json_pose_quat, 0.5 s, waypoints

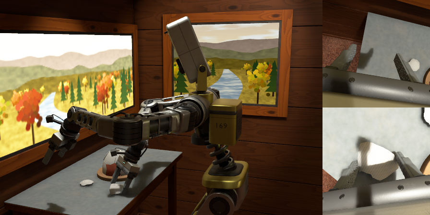R 349 187 24, 36 25 -90, 81 -57 16, 82. L 520 380 196, 57 -1 -82, -2 -100 0, 83. Base. Camera -340 1465 631, 35 -92 -18, -93 -36 -1
{"right": {"position": [0.349, 0.187, 0.024], "rotation": [0.025, -0.858, -0.463, -0.222], "gripper": 0.082}, "left": {"position": [0.520, 0.380, 0.196], "rotation": [0.002, 0.954, -0.010, 0.300], "gripper": 0.083}, "base": [0.000, 0.000, 0.000]}

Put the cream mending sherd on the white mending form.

{"right": {"position": [0.349, 0.187, 0.033], "rotation": [0.025, -0.858, -0.462, -0.223], "gripper": 0.072}}
